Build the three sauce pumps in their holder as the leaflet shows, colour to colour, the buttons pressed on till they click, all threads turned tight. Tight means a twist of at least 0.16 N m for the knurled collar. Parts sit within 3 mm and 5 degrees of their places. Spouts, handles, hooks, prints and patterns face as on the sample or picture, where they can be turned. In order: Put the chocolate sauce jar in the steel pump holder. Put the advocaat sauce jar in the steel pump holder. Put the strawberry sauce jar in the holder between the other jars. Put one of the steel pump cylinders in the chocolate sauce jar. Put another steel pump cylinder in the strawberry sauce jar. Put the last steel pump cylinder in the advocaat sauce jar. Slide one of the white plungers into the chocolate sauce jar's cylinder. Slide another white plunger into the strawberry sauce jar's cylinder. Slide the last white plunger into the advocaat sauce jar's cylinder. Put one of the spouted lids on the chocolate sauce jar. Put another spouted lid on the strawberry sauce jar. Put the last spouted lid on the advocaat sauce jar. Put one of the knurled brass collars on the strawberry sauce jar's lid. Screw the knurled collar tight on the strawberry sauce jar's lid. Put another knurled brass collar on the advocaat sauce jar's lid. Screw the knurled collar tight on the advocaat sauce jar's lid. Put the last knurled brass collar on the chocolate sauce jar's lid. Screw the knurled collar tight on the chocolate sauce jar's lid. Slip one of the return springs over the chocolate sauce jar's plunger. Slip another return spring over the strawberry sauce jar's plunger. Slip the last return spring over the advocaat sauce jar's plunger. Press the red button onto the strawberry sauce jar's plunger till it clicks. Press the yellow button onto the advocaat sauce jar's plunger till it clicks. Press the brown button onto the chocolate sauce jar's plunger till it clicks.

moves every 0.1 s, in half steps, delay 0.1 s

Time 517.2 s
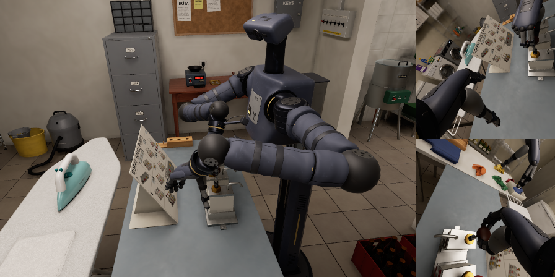C527 R504646464500600499471499404029t516525624i524568625m506569625r490543556l478541551e472624554 L487626403500600500571500429096t515512623i521394624m504394625r487393622l472396602e579588374

R503512503
R501510502t501525492i498486496m500487495
R501510502
R501512502
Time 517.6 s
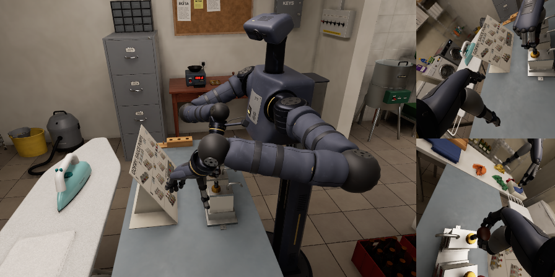C527 R505648465500600499471499404029t515525624i524568625m506569625r490543556l478541551e473625555 L487626403500600500571500429096t515512623i521394624m504394625r487393622l472396602e579588374

R500512500
R500510500
R500510500
R500508500
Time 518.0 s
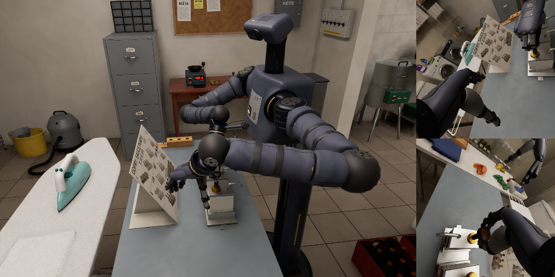C527 R505650465500600499471499404029t515525624i524567625m506569625r490543556l478541551e474627556 L487626403500600500571500429096t515512623i521394624m504394625r487393622l472396602e579588374

hold
R501502502
hold
hold
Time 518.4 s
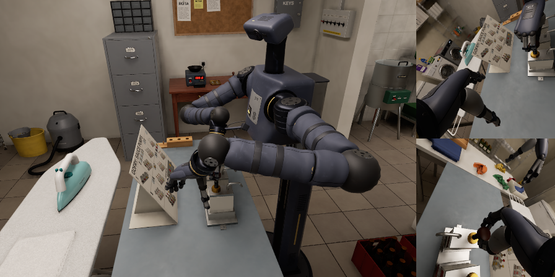C527 R505651465500600499471499404029t515525624i524567625m506569625r490543556l478541551e474627556 L487626403500600500571500429096t515512623i521394624m504394625r487393622l472396602e579588374

hold
R500506500t505537485i497480493m500481492
R500510500t506545479i497475491m499477489
R498514501t506546478i496474490m499476489
R498518501
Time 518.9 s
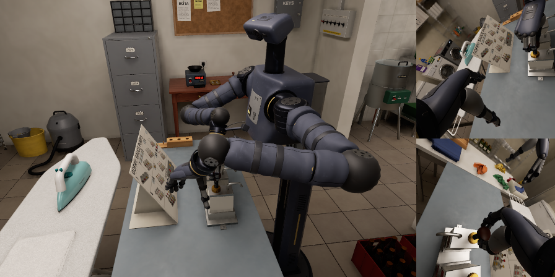C527 R505652465500600499471499404028t515525624i524567625m506569625r490543556l478541551e474628556 L487626403500600500571500429096t515512623i521394624m504394625r487393622l472396602e579588374

R498522501t507546477
R498526501
R498528501
R497528503
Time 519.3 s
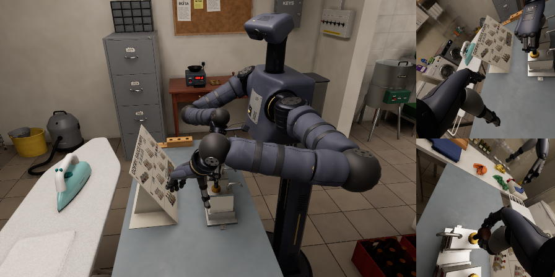C527 R505653464499600498471498404028t514525624i522567625m505569625r490543556l478541551e474628557 L487626403500600500571500429096t515512623i521394624m504394625r487393622l472396602e579588374

hold
hold
R497520503e499500506
R497512503
R497506503
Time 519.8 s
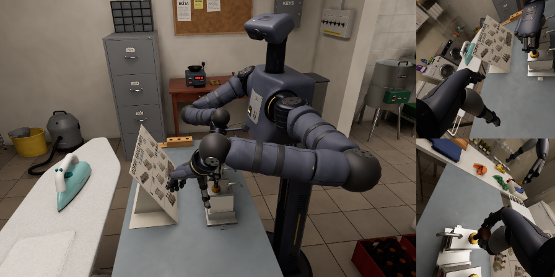C527 R505653464499600498472498404028t514525624i521567625m505569624r490543556l478541551e474628557 L487626403500600500571500429096t515512623i521394624m504394625r487393622l472396602e579588374

R498500501
hold
R500500500
hold
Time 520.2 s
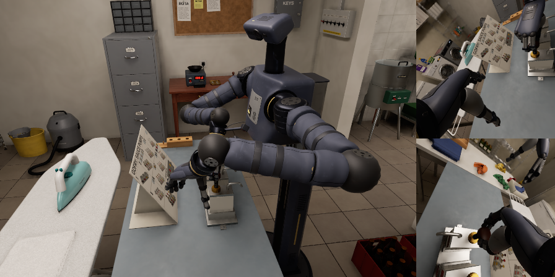C527 R505652465500600499471499404028t515525624i521567625m505568625r490543556l478541551e474627556 L487626403500600500571500429096t515512623i521394624m504394625r487393622l472396602e579588374

hold
Rt504543481i499477491m500480491
Rt501521494i500489497m500490497
Rt500499500i499500500m501500500
Rt500498500i499502500m501502500
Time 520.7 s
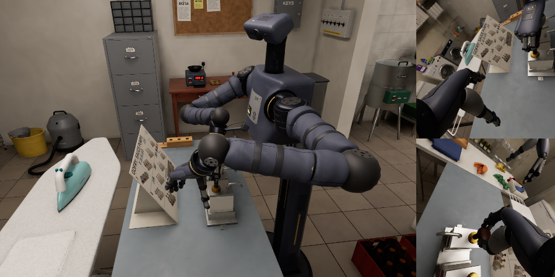C527 R505652465500600499471499404028t515525624i522567625m504568625r490543556l478541551e474627556 L487626403500600500571500429096t515512623i521394624m504394625r487393622l472396602e579588374

Rt500498500i499503500m500503500
Rt500498500i499504500m500504500
Rt500491500i500509500m500509500r500499502l500499502
Rt500493500i501507500m501507500r500498506l500498505
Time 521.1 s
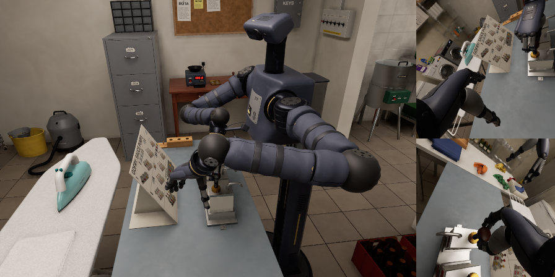C527 R505652465500600499471499404035t515521624i521571625m505572625r490543556l478541551e474627556 L487626403500600500571500429096t515512623i521394624m504394625r487393622l472396602e579588374

Rt500497500i502503500m501502500r500499505l500499504
Ri502500500r500499503l501498503
Rr500500502l501499504
Rt500501500r500500502
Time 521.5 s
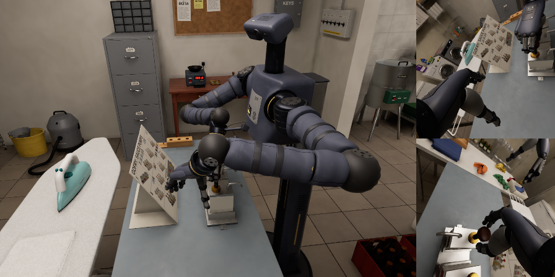C527 R505652465500600499471499404047t515516624i523577626m506577625r490541561l478540555e474627556 L487626403500600500571500429096t515512623i521394624m504394625r487393622l472396602e579588374

Rr500500502l500501503
Rr500500502l500500501
Rr500500502l500500501
hold
R501496502r500499501
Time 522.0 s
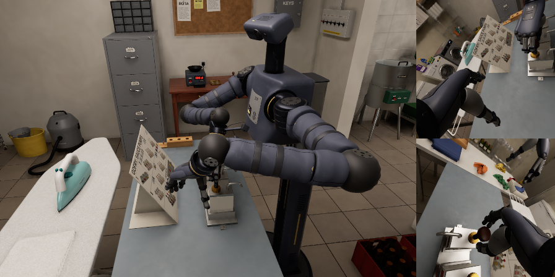C527 R505652465500600499471499404046t515516624i523577626m506577625r490541565l479539559e474627556 L487626403500600500571500429096t515512623i521394624m504394625r487393622l472396602e579588374

R501488502r500499501
R493474508
R483458517
R460456543
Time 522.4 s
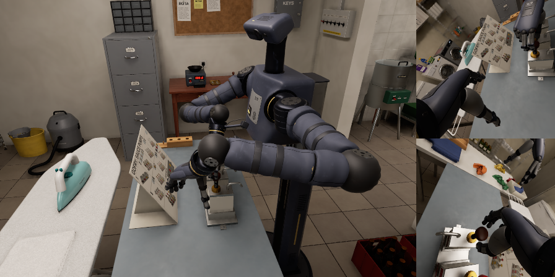C527 R504648466500600499471499404046t515516624i523577626m506577625r490540566l479539559e473626556 L487626403500600500571500429096t515512623i521394624m504394625r487393622l472396602e579588374

R438464570
R425474589
R423478596500502500500
R427480597
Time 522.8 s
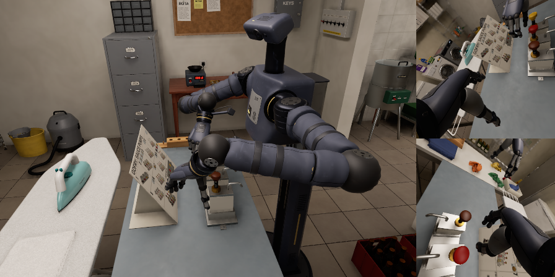C527 R490641481500600499471499404046t515516624i523577626m506577625r490540566l479539559e470621573 L487626403500600500571500429096t515512623i521394624m504394625r487393622l472396602e579588374

R433484598500504500500
R438484601502506499500
R442484606503506500500
R450484610503504500500
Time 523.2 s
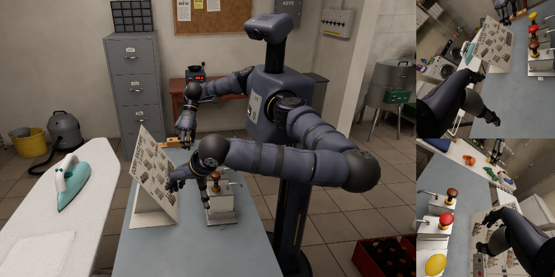C527 R476637503500600499468499405046t515516624i523577626m506577625r490540566l479539559e475617599 L487626403500600500571500429096t515512623i521394624m504394625r487393622l472396602e579588374

R458484614502504499500
R466482614500506500500
R475484615500506500500
R483484619502506499500
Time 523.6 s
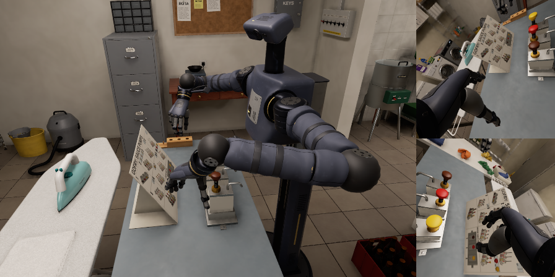C527 R467633528499600499464499407046t515516624i523577626m506577625r490540566l479539559e489610623 L487626403500600500571500429096t515512623i521394624m504394625r487393622l472396602e579588374

R487486621502506499500
R493486622503506500500
R497486621
R503488621502504499500
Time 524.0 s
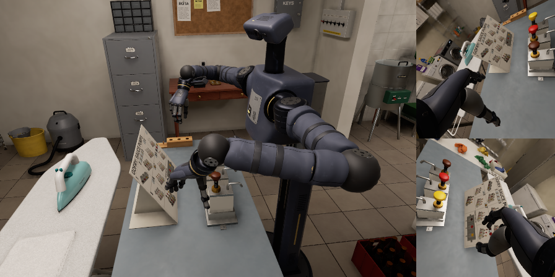C527 R465630554499600500460500408046t515516624i523577626m506577625r490540566l479539559e512599641 L487626403500600500571500429096t515512623i521394624m504394625r487393622l472396602e579588374

R504490623500504500500
R506494619e603430517
R506498613e585450506
R506500590
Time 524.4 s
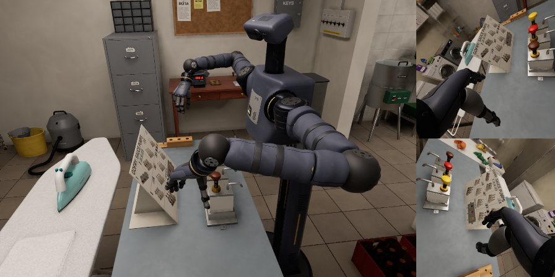C527 R466628580499600500458500409046t515516624i523577626m506577625r490540566l479539559e536582649 L487626403500600500571500429096t515512623i521394624m504394625r487393622l472396602e579588374

R505502560502500499500
R502504532
hold
hold
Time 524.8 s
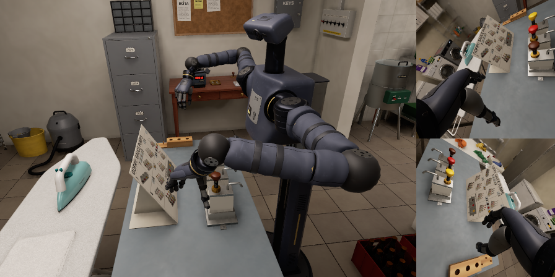C527 R467629592499600500458500409046t515516624i523577626m506577625r490540566l479539559e546577648 L487626403500600500571500429096t515512623i521394624m504394625r487393622l472396602e579588374

R502500499
hold
hold
hold
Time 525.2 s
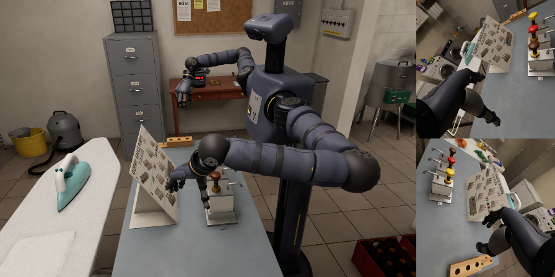C527 R467629592500600500458500409046t515516624i523577626m506577625r490540566l479539559e546576648 L487626403500600500571500429096t515512623i521394624m504394625r487393622l472396602e579588374

hold
hold
hold
hold
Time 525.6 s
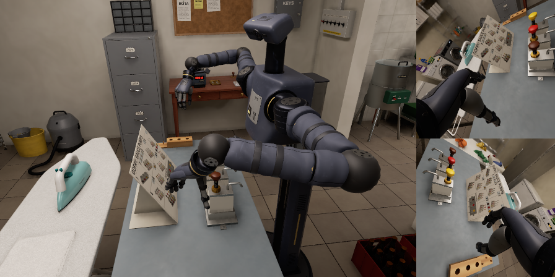C527 R467629592500600501458500409046t515516624i523577626m506577625r490540566l479539559e546576648 L487626403500600500571500429096t515512623i521394624m504394625r487393622l472396602e579588374

done
